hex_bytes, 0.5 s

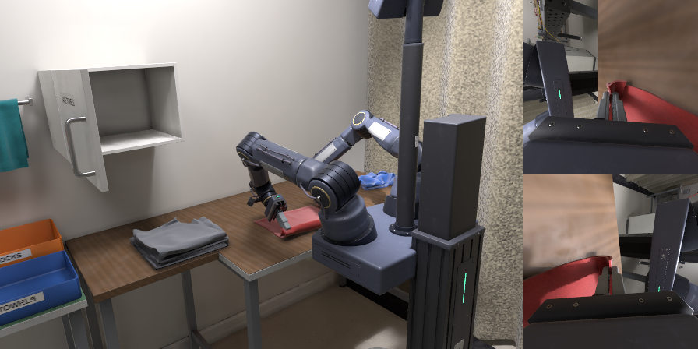R 269 623 1508, 41 58 -71, 28 -82 -50, 5. L 59 623 1388, 41 58 -71, -29 82 50, 5. Base. Camera 665, -2 28 96, 100 6 0

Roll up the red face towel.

7F776C78871780F7F8F2480A89277F8EC7F0809F26800800800
